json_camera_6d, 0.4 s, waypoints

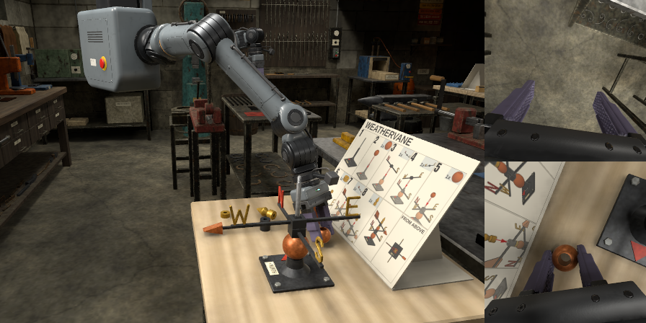R 196 176 939, 28 96 -1, -72 20 -67, 38. L 72 -386 1840, 6 96 27, 28 24 -93, 94. Base. Camera 480, 1 -95 -30
{"right": {"position": [0.196, 0.176, 0.939], "rotation": [0.638, -0.189, -0.746, -0.718, 0.204, -0.666], "gripper": 0.038}, "left": {"position": [0.072, -0.386, 1.840], "rotation": [0.957, -0.132, 0.259, 0.285, 0.241, -0.928], "gripper": 0.094}, "base": [0.000, 0.000, 0.000]}

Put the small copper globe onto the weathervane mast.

{"right": {"position": [0.153, 0.057, 0.860], "rotation": [0.414, -0.137, -0.900, -0.893, 0.128, -0.431], "gripper": 0.028}, "left": {"position": [0.072, -0.386, 1.840], "rotation": [0.957, -0.132, 0.259, 0.284, 0.240, -0.928], "gripper": 0.094}, "base": [0.000, 0.000, 0.000]}
